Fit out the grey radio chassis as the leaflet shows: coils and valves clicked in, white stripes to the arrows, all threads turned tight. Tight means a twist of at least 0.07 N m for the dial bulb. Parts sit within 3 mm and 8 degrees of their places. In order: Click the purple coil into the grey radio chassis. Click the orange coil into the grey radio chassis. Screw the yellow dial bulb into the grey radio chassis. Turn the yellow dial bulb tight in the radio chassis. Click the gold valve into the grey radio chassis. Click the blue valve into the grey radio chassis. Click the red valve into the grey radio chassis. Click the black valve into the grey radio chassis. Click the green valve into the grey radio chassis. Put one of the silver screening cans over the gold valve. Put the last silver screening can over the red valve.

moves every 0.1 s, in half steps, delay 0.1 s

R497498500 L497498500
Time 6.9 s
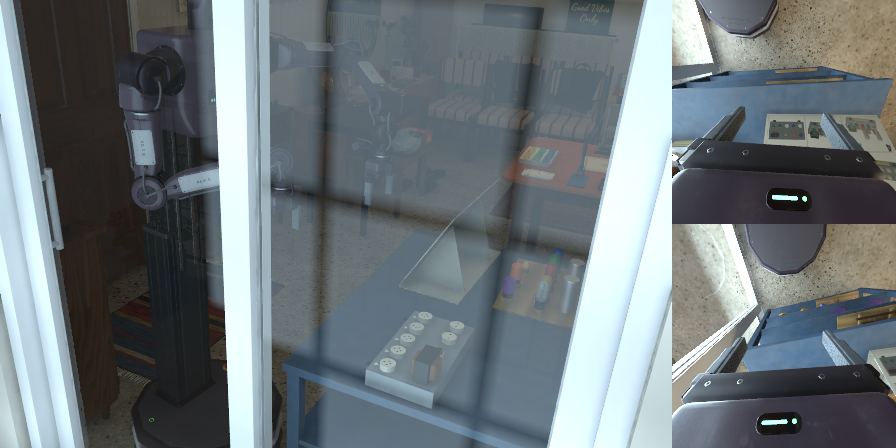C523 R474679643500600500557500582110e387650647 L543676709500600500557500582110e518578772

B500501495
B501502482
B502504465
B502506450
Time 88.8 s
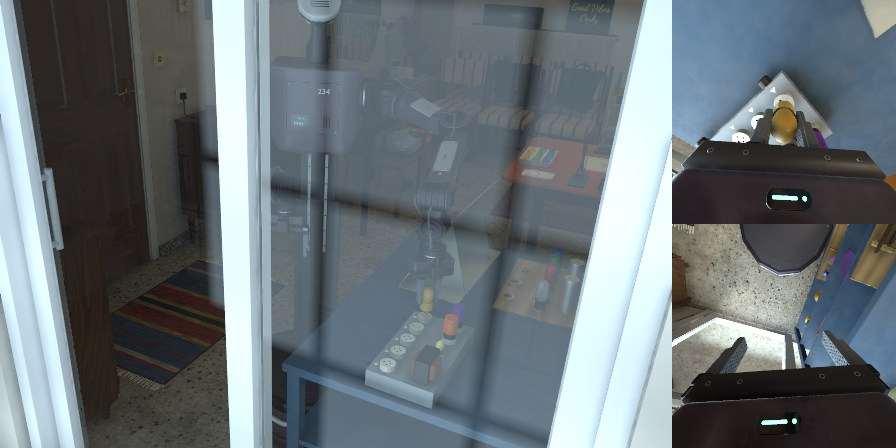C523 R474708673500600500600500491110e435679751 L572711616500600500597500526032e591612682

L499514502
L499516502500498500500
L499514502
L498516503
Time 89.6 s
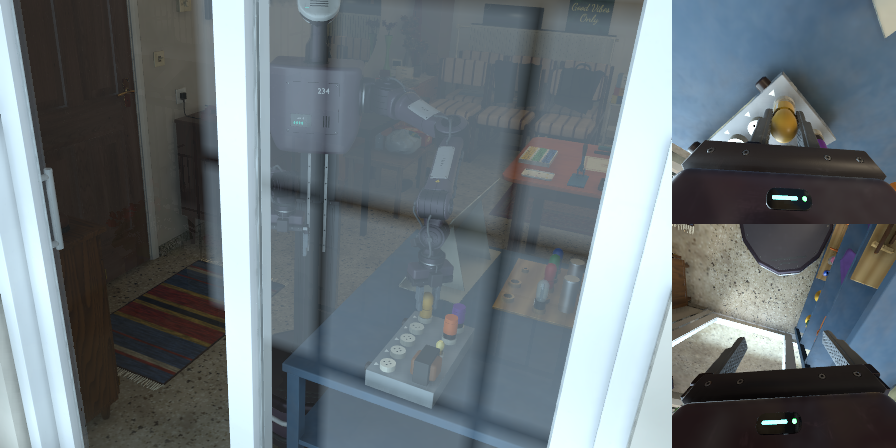C523 R474707674500600500600500491110e435679751 L572716616500600500596500528032e589615680

L500540503
L500540503
L500536503
L500522503
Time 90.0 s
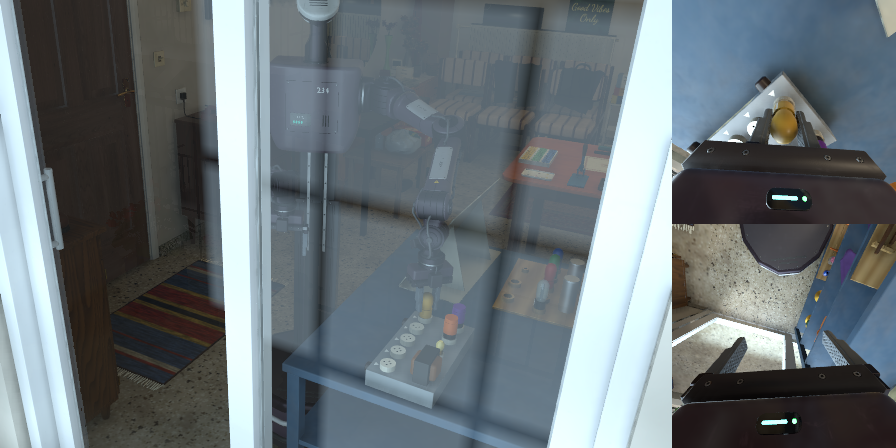C523 R473707674500600500600500491110e435679751 L572717616500600499596500528033e588616680

L500510503
L500506503
hold
hold
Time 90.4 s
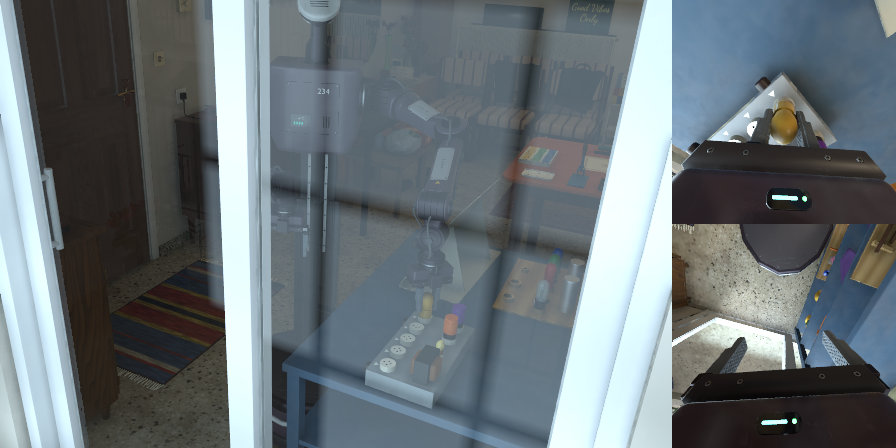C523 R474708673500600500600500491110e435679750 L572717616500600500596500528032e589616680

hold
L499502502
L499500502
L499496502
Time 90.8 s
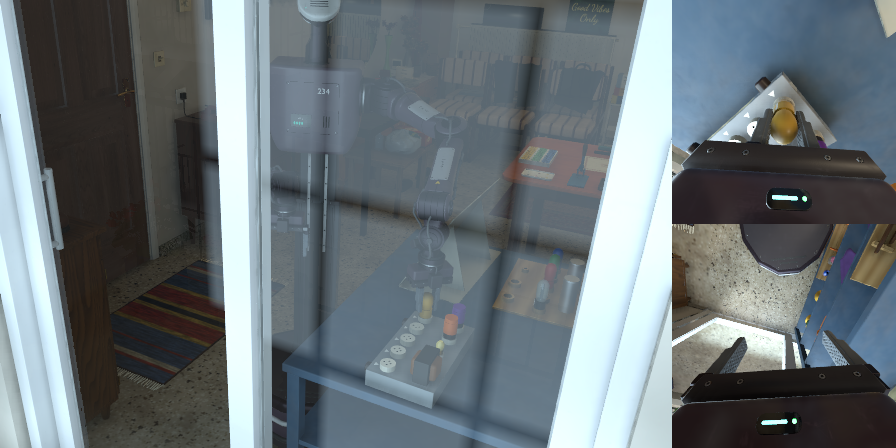C523 R474707673500600500600500491110e435679751 L572717616500600500596500528032e589616681

L499494502
hold
hold
hold
L499502502
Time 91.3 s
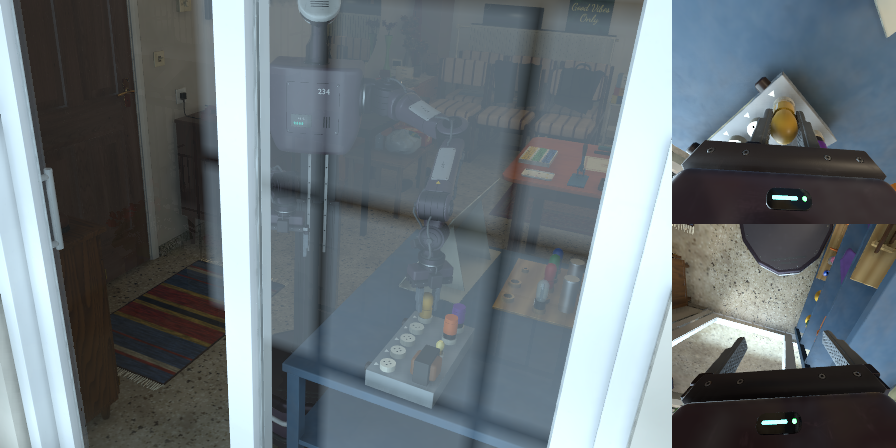C523 R474707673500600500600500491110e435679751 L572717616500600500596500528032e589615681

L499512502500500500512
hold
hold
hold
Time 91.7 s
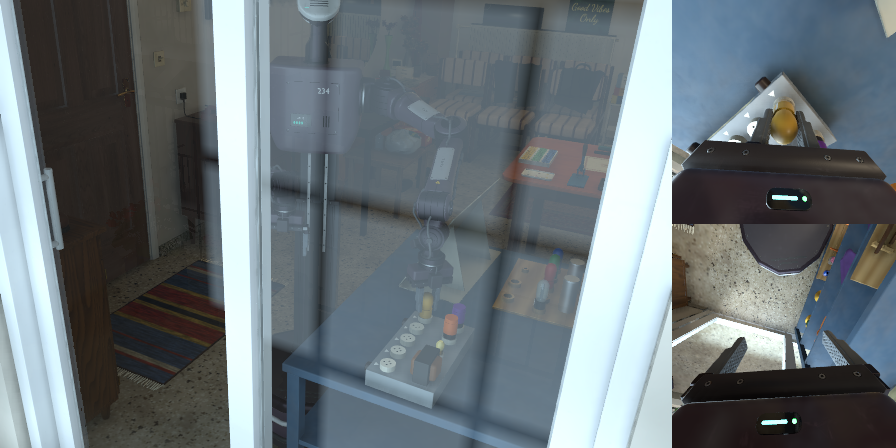C523 R474707673500600500600500491110e435679751 L572717616500600500596500528032e588616680

L499508502
hold
hold
hold
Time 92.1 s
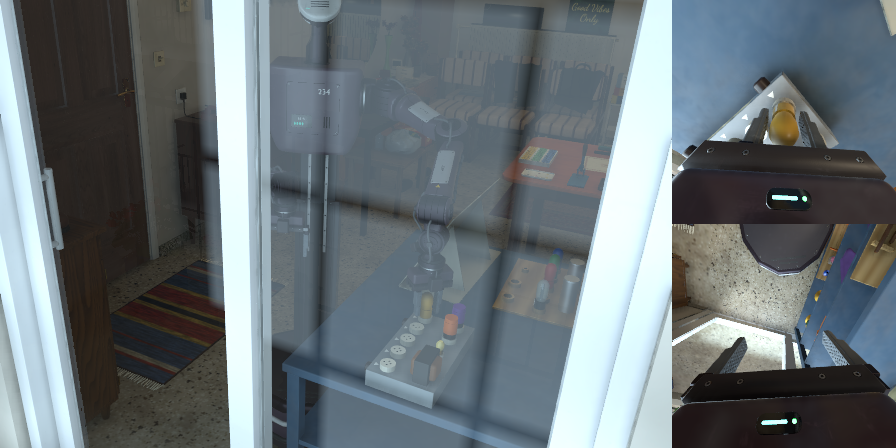C523 R474708673500600500600500491110e435679751 L572719616500600500596500528044e588617680

hold
hold
hold
hold
